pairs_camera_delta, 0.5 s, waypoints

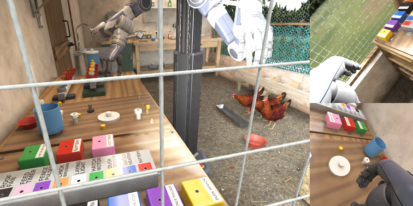R -175 -115 879, 2 92 38, -52 33 -78, 37, tips 15 21 124, 24 73 125, 6 73 125, -10 40 66, -21 39 59. L 278 -137 617, 3 93 38, 11 -38 92, 96, tips 15 12 123, 21 -106 124, 4 -106 125, -13 -107 122, -28 -104 102. Base. Camera 1221, -2 -93 -38

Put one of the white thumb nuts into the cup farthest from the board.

R: position x=+105 y=+107 z=-96 rotation rx=-0.7 ry=-13.2 rz=-5.4 grip=+1 thumb thumb_x=+0 thumb_y=+0 thumb_z=+0 index index_x=+0 index_y=+0 index_z=+0 middle middle_x=+0 middle_y=-1 middle_z=+0 ring ring_x=+0 ring_y=+0 ring_z=+0 little little_x=+0 little_y=+0 little_z=+0 | L: position x=+0 y=+0 z=+0 | base forward=+0 left=+0 turn_left=+0.0
